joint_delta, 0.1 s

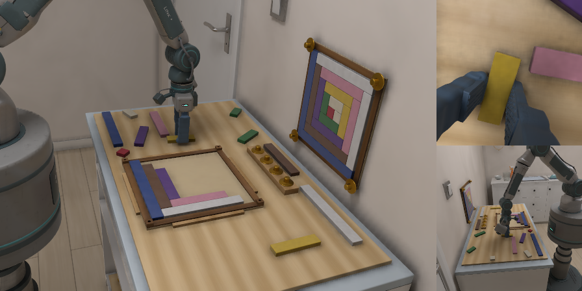R joints -13 44 109 0 27 21, 536 116 824, 0 0 -100, 14 99 0, 26. Torso joints 200. Base. Camera 172 -997 1446, 35 80 -49, 93 -37 6

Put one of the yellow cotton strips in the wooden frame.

R500501500499499501496 B500500500
